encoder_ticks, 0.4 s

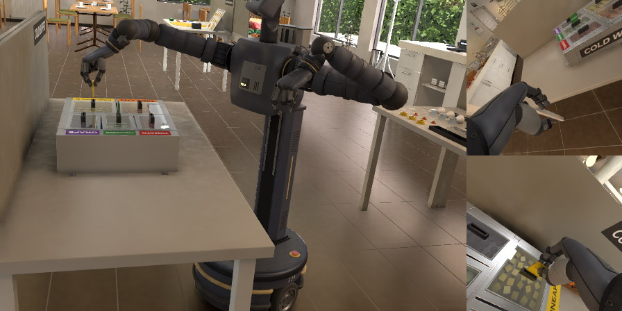R joints 108 38 -98 84 64 -84 75, 670 -255 198, 5 -3 -100, 86 -50 6, 0, tips 15 41 124, 23 55 125, 6 55 125, -10 42 56, -22 41 51. L joints 103 100 -71 130 99 -80 17, 371 371 220, 0 -1 -100, -96 26 0, 24, tips 15 -27 124, 23 -67 126, 7 -66 126, -10 -40 66, -21 -39 59. Torso joints 595. Base. Camera 1509 1255 576, -68 -65 -34, -71 70 9
3274,2484,932,2999,2782,1097,2906,0,15,41,124,23,55,125,6,55,125,-10,42,56,-22,41,51,3225,3181,1235,3522,3170,1138,2246,24,15,-27,124,23,-67,126,7,-66,126,-10,-40,66,-21,-39,59,595,0,0,2048

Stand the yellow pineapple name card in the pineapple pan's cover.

3253,2496,926,3027,2753,1116,2932,0,16,54,119,23,49,123,5,48,122,-11,42,56,-21,41,51,3225,3181,1235,3522,3170,1138,2246,24,15,-27,124,23,-67,126,7,-67,126,-10,-40,66,-22,-40,59,595,0,0,2048
